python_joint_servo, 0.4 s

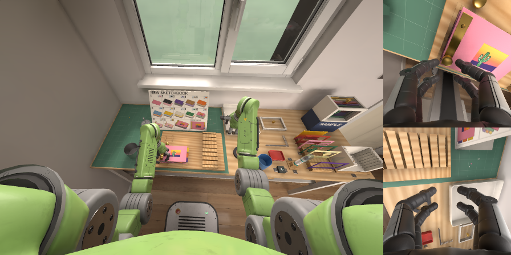R joints 4 -6 56 64 140 124 134, 573 -215 188, 25 4 -97, 97 -1 25, 39, tips 19 -28 147, 18 28 147, -18 28 147, -18 -28 147. L joints 3 -24 51 74 128 141 -126, 397 202 76, -13 -5 -99, 36 -93 0, 30, tips 19 23 147, 18 -23 147, -18 -22 146, -18 22 147. Torso joints 778. Base. Head 2 55. Camera 105 3 834, 58 2 -82, 4 -100 0
right.servo_j([0.066, -0.100, 0.982, 1.117, 2.444, 2.168, 2.344])
right.gripper.move(0.039)
right.move_thumb(0.019, -0.028, 0.147)
right.move_index(0.018, 0.028, 0.147)
right.move_middle(-0.018, 0.028, 0.147)
right.move_ring(-0.018, -0.028, 0.147)
left.servo_j([0.048, -0.411, 0.894, 1.297, 2.229, 2.464, -2.196])
left.gripper.move(0.030)
left.move_thumb(0.019, 0.023, 0.147)
left.move_index(0.018, -0.023, 0.147)
left.move_middle(-0.018, -0.022, 0.146)
left.move_ring(-0.018, 0.022, 0.147)
torso.move(0.778)
base.move(0.000, 0.000, 0.000)
head.move(0.042, 0.954)

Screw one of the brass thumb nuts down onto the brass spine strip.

right.move_middle(-0.018, 0.027, 0.147)
left.servo_j([0.085, -0.341, 0.688, 1.513, 2.330, 2.453, -1.266])
left.move_middle(-0.018, -0.022, 0.147)
